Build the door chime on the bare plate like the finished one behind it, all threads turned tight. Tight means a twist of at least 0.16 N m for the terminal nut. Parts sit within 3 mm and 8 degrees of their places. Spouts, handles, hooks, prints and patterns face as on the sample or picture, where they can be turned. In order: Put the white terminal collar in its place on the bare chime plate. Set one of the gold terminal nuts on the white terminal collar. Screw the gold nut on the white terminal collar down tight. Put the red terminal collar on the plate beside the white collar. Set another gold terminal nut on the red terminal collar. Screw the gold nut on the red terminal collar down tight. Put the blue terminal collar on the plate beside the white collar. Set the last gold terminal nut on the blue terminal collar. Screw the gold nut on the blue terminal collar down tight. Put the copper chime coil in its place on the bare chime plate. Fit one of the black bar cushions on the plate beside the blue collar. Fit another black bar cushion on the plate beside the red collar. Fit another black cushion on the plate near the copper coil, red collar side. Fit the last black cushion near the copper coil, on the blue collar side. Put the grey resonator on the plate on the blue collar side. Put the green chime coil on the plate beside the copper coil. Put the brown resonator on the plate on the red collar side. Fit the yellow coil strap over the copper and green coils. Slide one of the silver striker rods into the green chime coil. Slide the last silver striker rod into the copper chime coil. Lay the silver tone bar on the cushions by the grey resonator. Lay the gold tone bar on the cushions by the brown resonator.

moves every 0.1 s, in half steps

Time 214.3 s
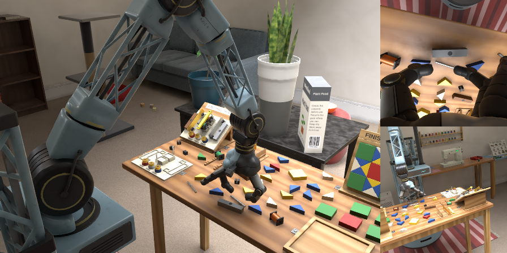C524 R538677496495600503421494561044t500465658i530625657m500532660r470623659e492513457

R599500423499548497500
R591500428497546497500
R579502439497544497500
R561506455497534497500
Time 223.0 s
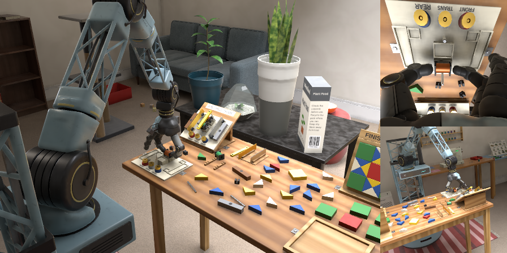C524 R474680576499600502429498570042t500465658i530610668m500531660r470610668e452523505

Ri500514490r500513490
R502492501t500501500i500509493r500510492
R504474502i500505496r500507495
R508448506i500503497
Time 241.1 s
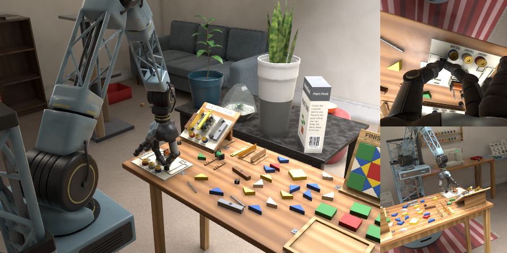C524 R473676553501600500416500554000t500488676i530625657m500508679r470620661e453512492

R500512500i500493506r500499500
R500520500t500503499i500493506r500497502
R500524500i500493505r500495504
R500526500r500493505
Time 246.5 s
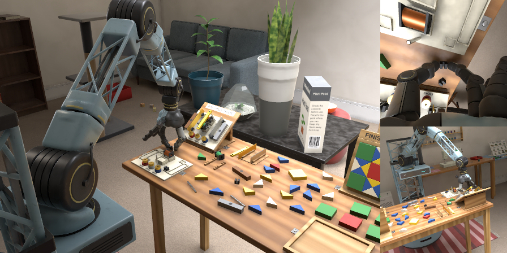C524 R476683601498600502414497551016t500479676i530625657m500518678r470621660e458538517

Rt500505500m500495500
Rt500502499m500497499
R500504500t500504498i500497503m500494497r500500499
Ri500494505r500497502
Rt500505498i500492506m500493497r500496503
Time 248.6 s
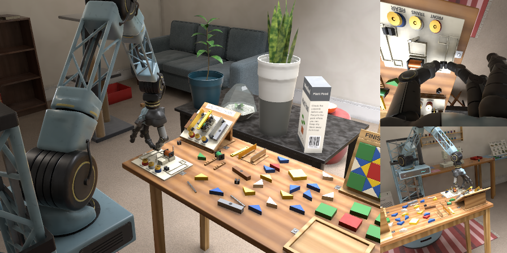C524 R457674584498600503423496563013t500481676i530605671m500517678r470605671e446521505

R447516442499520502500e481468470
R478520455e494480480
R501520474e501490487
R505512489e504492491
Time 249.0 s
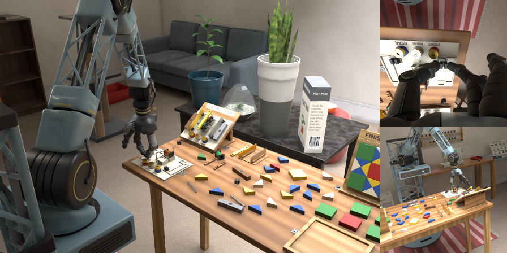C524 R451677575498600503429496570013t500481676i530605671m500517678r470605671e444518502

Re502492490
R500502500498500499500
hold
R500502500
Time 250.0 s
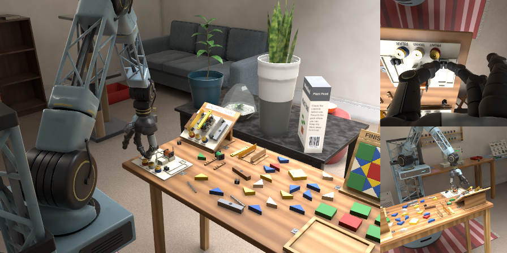C524 R451677574498600502429497570013t500481676i530605671m500517678r470605671e444519503

hold
hold
R503508499
R503512499499502502500
R501514498
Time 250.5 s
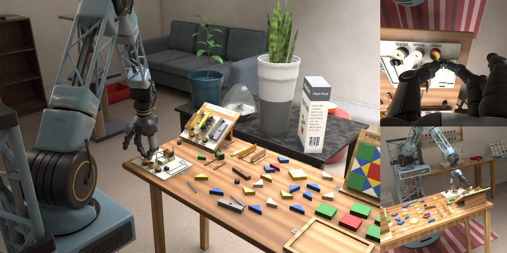C524 R451678574497600502429497570013t500481676i530605671m500517678r470605671e444519503

R500512500
R500510500
R500508500
hold
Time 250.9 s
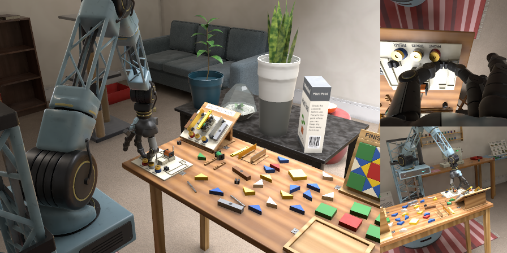C524 R451680574497600502429497570013t500481676i530605671m500517678r470605671e445520504

hold
Rt500503499m500494498
R500500500t500501500m500498500
Rt500499500m500501500
hold
Rt500499500
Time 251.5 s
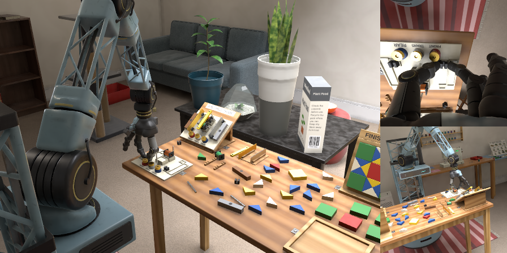C524 R451680574497600502429496570016t500479676i530605671m500519679r470605671e445520504

R500500500t500499500m500501500
R499486502499500497500t500497500m500503500e498482479
R498472504498500495500t500501499i500520486m500497499r500520486e496478474
R498476504498500495500m500494499e496480479
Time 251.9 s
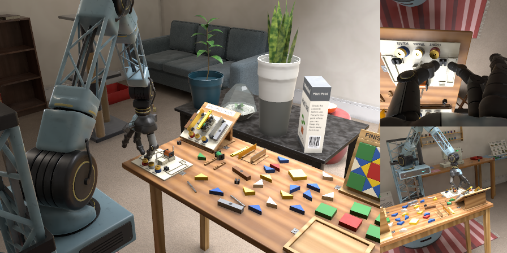C524 R451676575499600501429499570017t500478676i530616664m500519678r470616664e445519503

R499492502t500501500
Rm500495500r500504496
Rm500496500
Rm500496500
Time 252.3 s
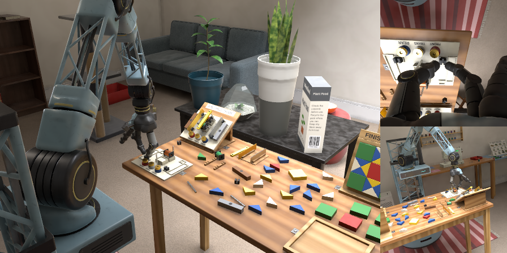C524 R451675575500600501429499571011t500479676i530625657m500513678r470624657e445518502

Rm500495500
Rm500496500
Rt500502500m500499500
Rt500506498i500498501m500496498r500497503
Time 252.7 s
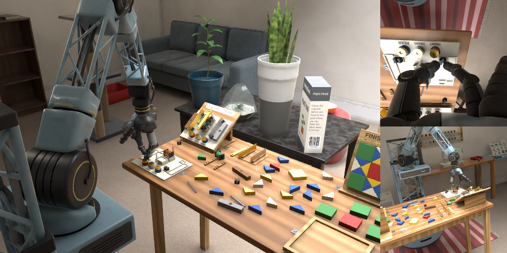C524 R451676575500600501429499571006t500480676i530625657m500509678r470624657e445518502

Rt500502500i500500499m500499500r500501500
Rt500504500i500501499m500498501
Rt500504500r500501499
Rt500505500
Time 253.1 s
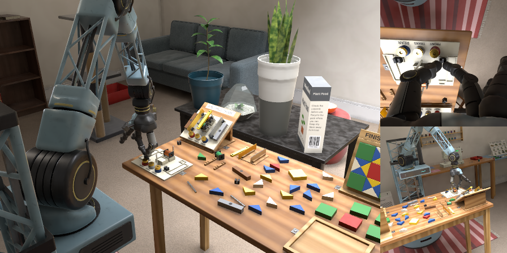C524 R451676575500600501429499571000t500484676i530625656m500507678r470624658e445518502

Rt500505500
Rt500505500
R500504500t500505500
R500510500t500502499i500499501m500496498r500502498
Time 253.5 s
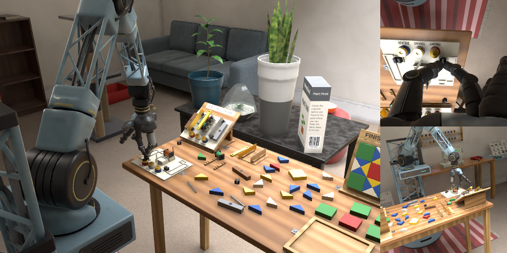C524 R451676575500600501429499571000t500488676i530625657m500508679r470622659e445518502

R500518500t500503498i500495504m500494497r500499501
R500524500i500494505r500498502
R501526498i500493506r500497502
R501532498t500505498i500492506m500492497r500496503
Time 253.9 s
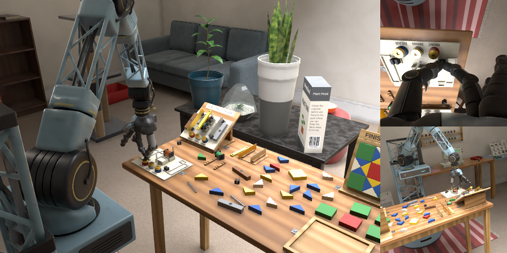C524 R451678575500600501429499570000t500487676i530618662m500506676r470619662e445519504

R501538498i500492506r500494504
R501540498i500492506r500492506
R501544498i500492505r500492506
Ri500493504r500492505
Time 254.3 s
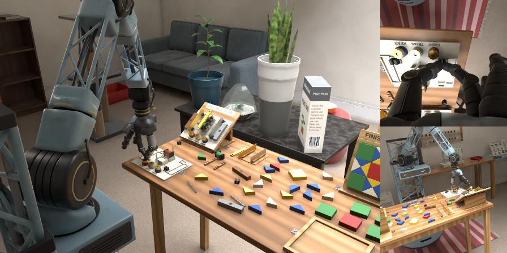C524 R451678575500600501429499571000t500487675i530608670m500505675r470611668e445520504

Ri500495503r500494504
Ri500495503r500495503
Ri500495503r500495503
hold
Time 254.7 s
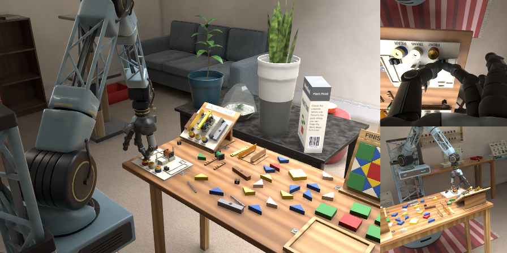C524 R451678575500600501429499571000t500487675i530602673m500505675r470604672e445520505

R502536496
R502522496
R502510496
R502502496i500499500r500499500
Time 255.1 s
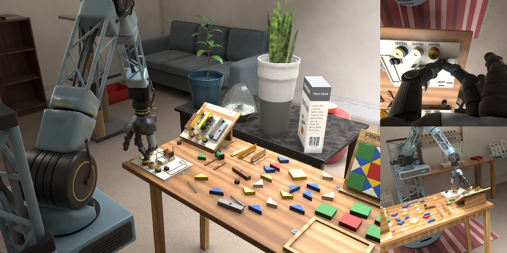C524 R451678575500600501429499571000t500487675i530601674m500506676r470602673e445520504

R502492496t500504499i500501499m500496499r500501499
R501484498t500498500i500511493m500504500r500510493
R500482500t500491500i500519488m500512500r500518488
R500490500t500489501i500519487m500514501r500519487
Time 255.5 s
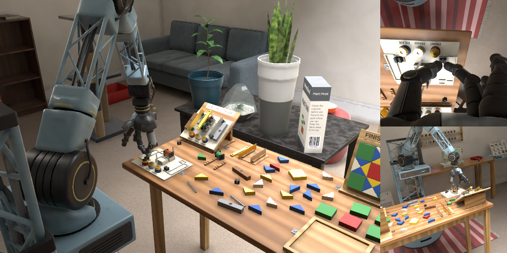C524 R451675575500600501429499571006t500483676i530614665m500513677r470615665e445518502

Rt500491500i500514490r500514490
Rt500495500i500508493
hold
R501500503
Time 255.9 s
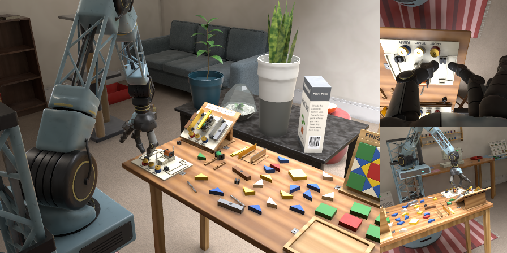C524 R451674575500600501429499571021t500477676i530624657m500521678r470623658e445518502

R510492511
R522486525500504500500
R543488547500520500500
R559498570499536502500
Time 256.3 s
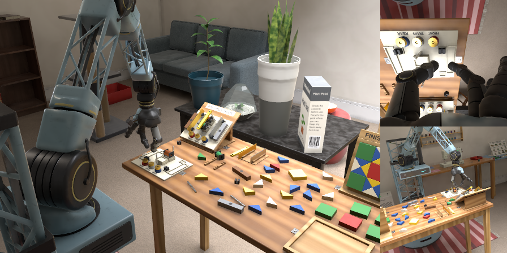C524 R457672581500600501435499576021t500476676i530625656m500521678r470623658e446519503

R570506583501544503500
R575508588502544501500
R577506588503544499500r500502498
R577508588504542500500
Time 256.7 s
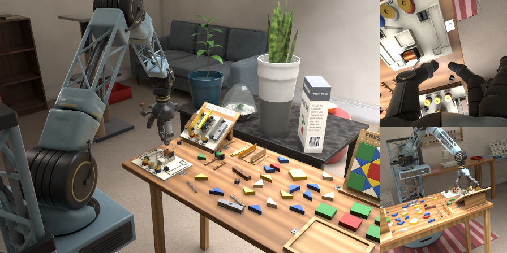C524 R471673599499600501462499592021t500476676i530625656m500521678r470623658e451529512

R572510584504542502500e510548537
R564510574504540502500e506546536
R544512554503528499500e506536527
R529516533e507522514
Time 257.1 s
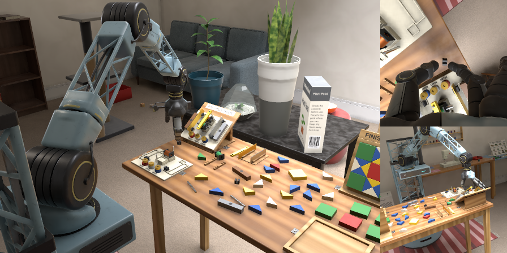C524 R482674612499600502484498599021t500476676i530625656m500521678r470623659e453540520

R513514515
hold
hold
hold
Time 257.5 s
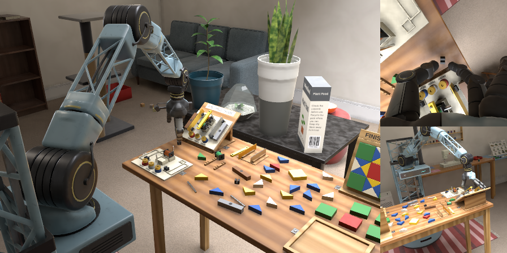C524 R484676614500600503484497599021t500476676i530625656m500521678r470623659e454543522

hold
R503518499
R503532497502498501500
R503540497
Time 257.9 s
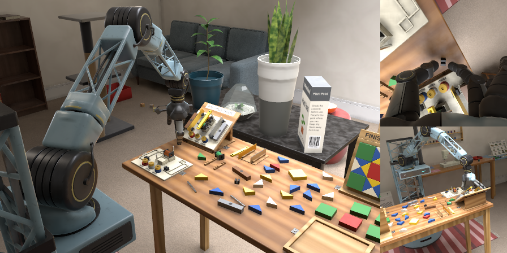C524 R484680613499600504483496599021t500476676i530625656m500521678r470623659e455544522

R501532498
R498518499
R500510500
hold
hold
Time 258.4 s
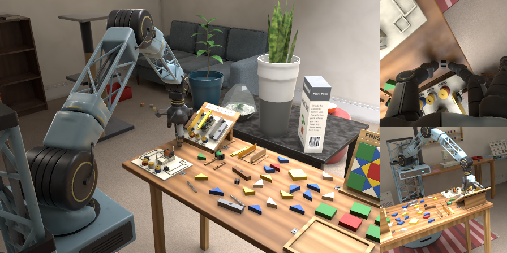C524 R484683613499600504483496599021t500476676i530625656m500521678r470623659e456546523

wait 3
R500504500t500501500m500498500r500502498
Rt500505500m500495500
Rm500495500
Rt500505500m500494500
Rt500505500m500494500
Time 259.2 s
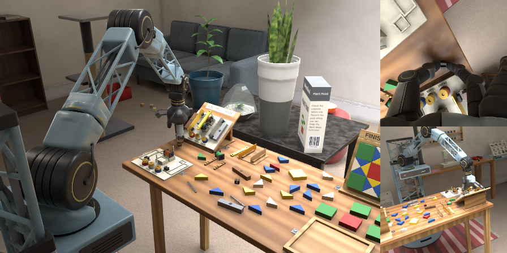C524 R484683613499600504483496599013t500480676i530625656m500516678r470622659e456546523

Rt500502500m500498500
Rt500502499i500498502m500496498r500502498
Rt500503498i500494505m500494497r500498502
R500504500t500505498i500493506m500492497r500496504
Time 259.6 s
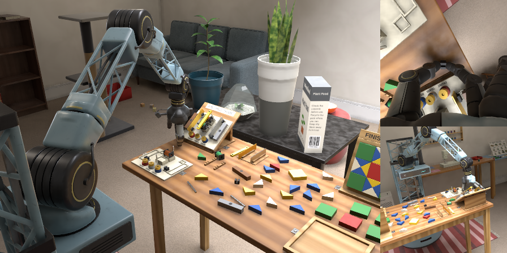C524 R484683613499600504483496599010t500481676i530621660m500514678r470620661e456546523

R500504500i500492506m500493498r500495504
Ri500492506r500496503
R500504500i500492506r500496503
Ri500493505r500495503
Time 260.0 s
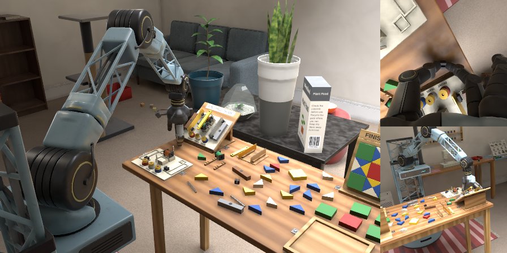C524 R484683613499600504483496599009t500481675i530612667m500514678r470615665e456546523

Ri500493505r500495503
Ri500494503r500495503
Ri500496502r500494504
hold
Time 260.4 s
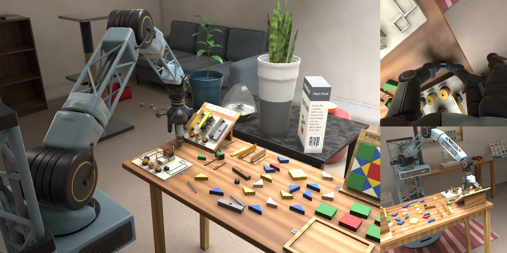C524 R484683613499600504483496599009t500481675i530605671m500514678r470608670e456546523

hold
R500502500
R500500500
R500494500
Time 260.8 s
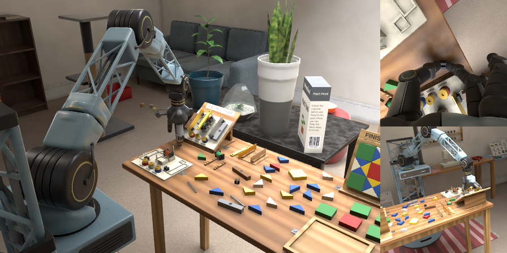C524 R484683613499600504483496599009t500482675i530605671m500514678r470606671e455546523

R501486498
R501470498
R499454497500502500500
R490438487500512500500
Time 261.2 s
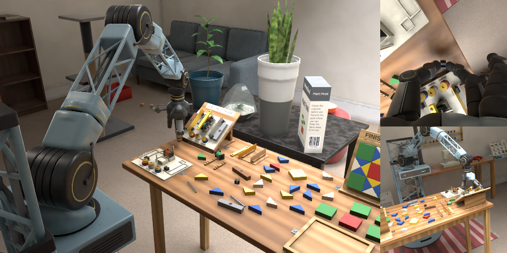C524 R484676613499600504485496599009t500482675i530605671m500514678r470606671e455543521

R479434473500526500500
R468440459500546500500e461430454
R461452450497562501500e472430449
R458472442497570501500e479436449
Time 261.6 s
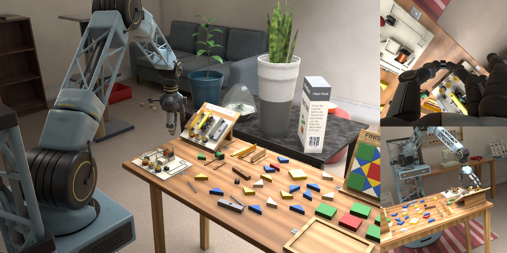C524 R477664605501600504519496598009t500482675i530605671m500514678r470606671e449531514

R457488439499572502500e484444452
R456512441500572500500e482458461
R460528447498568499500e488472473
R467548457497552501500e494488489
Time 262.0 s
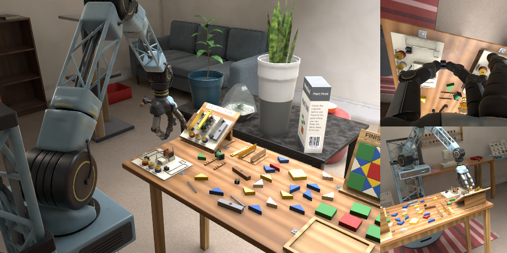C524 R469667593503600503562496578009t500482675i530605671m500514678r470606671e446523507

R475560467499534502500e497500501
R484560482499518502500e500508509
R494550493500506500500
R500530500
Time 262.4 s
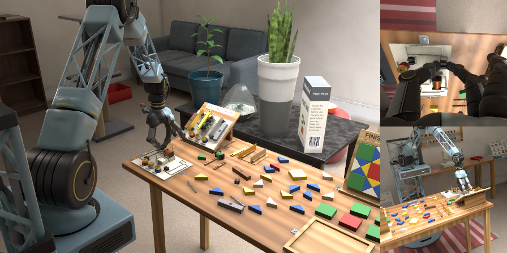C524 R467677590503600503571496571009t500482675i530605671m500514678r470606671e446526510

hold
hold
hold
hold
R499506502501502498500
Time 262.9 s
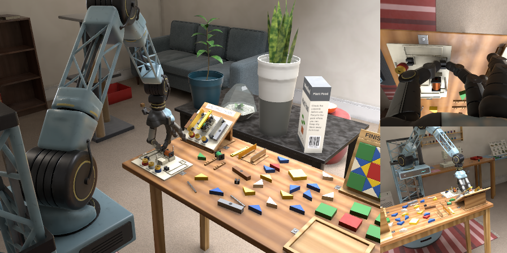C524 R467678590503600503570496571009t500482675i530605671m500514678r470606671e447527511

R498510504e501494494
R498512504501502498500e503494493
R502510501
R501510498
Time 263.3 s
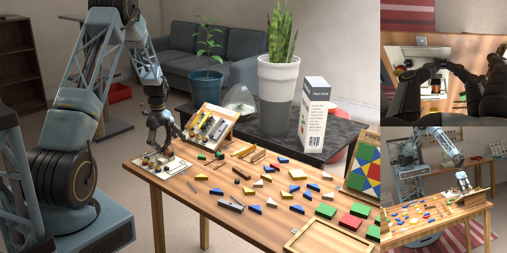C524 R467679590504600503571495570009t500482675i530605671m500514678r470606671e447528511

hold
R500506500
hold
hold
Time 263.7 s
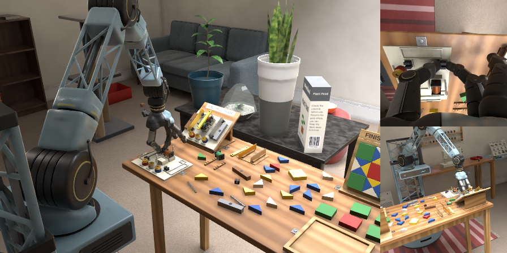C524 R467680590504600503571495570009t500482675i530605671m500514678r470606671e447528512

hold
Rt500503500m500494498
R500500500t500501500m500498499
Rt500499500m500501500
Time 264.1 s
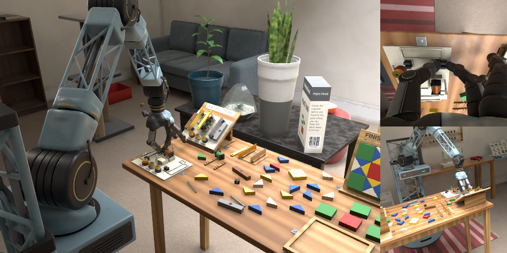C524 R467680590504600503571495570010t500481676i530605671m500515679r470606671e447528512

hold
Rm500501500
R500498500t500499500
R502486501496498505500t500497500m500502500
R504472502494498508500t500502500i500520486m500497499r500519486
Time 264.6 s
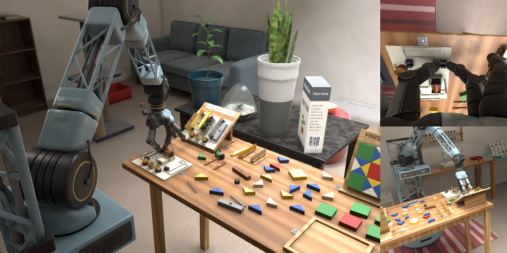C524 R466679591503600503571496570014t500480676i530605671m500517679r470606671e448528511

R506478501495498507500t500505500m500493499
hold
R498502499t500505500m500495500
Rt500505500i500501499m500495500
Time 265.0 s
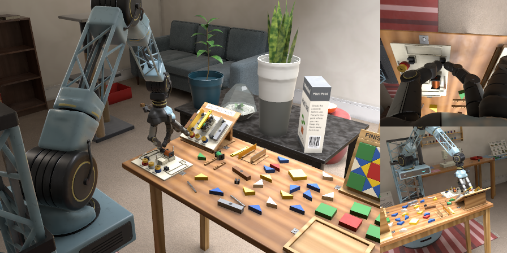C524 R467676591500600500570500571002t500485676i530625657m500510678r470624658e450527510

Rt500505500
R500502500t500505500
Rt500502499m500497499
R500504500t500503499i500497502m500494498r500498502
R500512500t500503498i500495504r500496504
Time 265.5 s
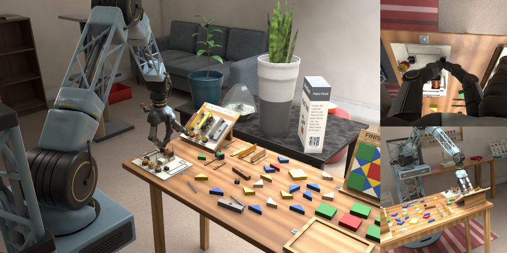C524 R467675591500600500570500571000t500488676i530624657m500508679r470624657e450527510

R500520500i500493506r500494505
R500524500i500493506r500495504
R500524500t500504498i500492506m500493497r500496503
R498530499t500505498i500493505m500491496r500493505
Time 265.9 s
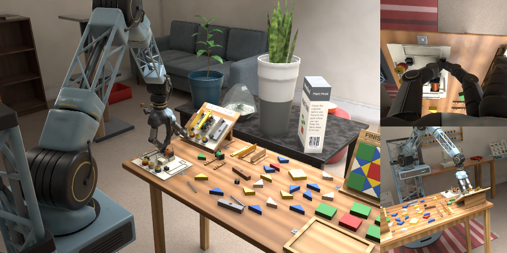C524 R467678591500600501570499571000t500488675i530617664m500507678r470618663e450529511

R498534499i500494504r500492506
R498538499i500493505r500492505
R498540499i500493504r500493505
Rr500494503
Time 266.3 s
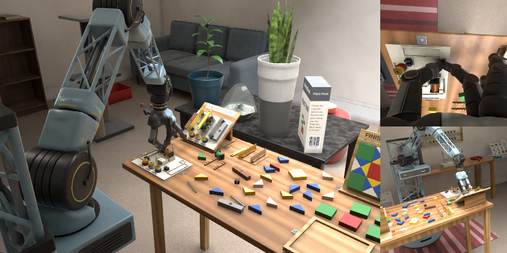C524 R467679591500600501570499571000t500487675i530607670m500506676r470608669e450529512

Rt500506499i500497502r500494503
Ri500496502r500496502
Rr500496502
hold
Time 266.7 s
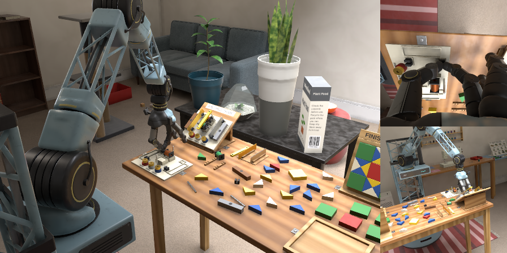C524 R467679591500600501570499571000t500487675i530601673m500507676r470602673e450529512

R498540499
R498544499
R496546498
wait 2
R498530499
R498514499
R498504499
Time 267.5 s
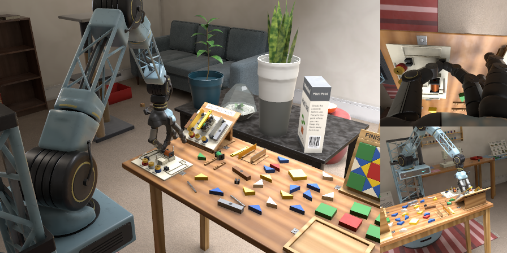C524 R467678591500600500570500571000t500488675i530601673m500507677r470601673e450529512

R498494499
R498484499t500501499i500506497m500498499r500506497
R498478499t500493500i500516490m500507500r500515491
R501484498t500489500i500519487m500513500r500516490
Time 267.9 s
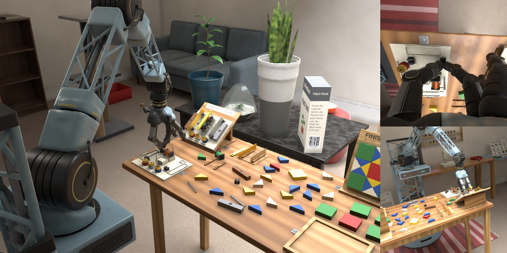C524 R467675591500600500570500571000t500487675i530607670m500509678r470607670e449527510

Rt500490500i500516489m500513500r500516489
Rt500493500i500511491r500512491
R500502500i500506495
hold
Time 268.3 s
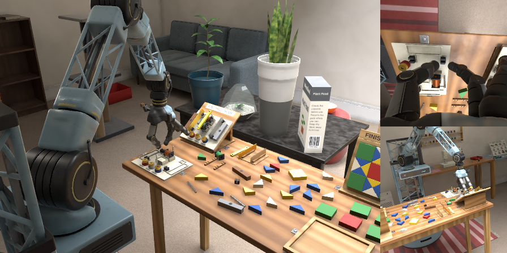C524 R467675591500600500570500571021t500477676i530624658m500521678r470624658e449527510

R500490500
R500468500
R514450489500498500500
R541444468500494500500
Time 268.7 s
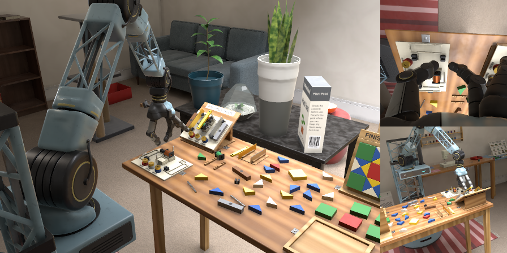C524 R467669590500600501570499571022t500476676i530625657m500521678r470623658e449523507

R569458443500490500500
R587476431500484500500
R593494423500482500500
R596504422500480500500
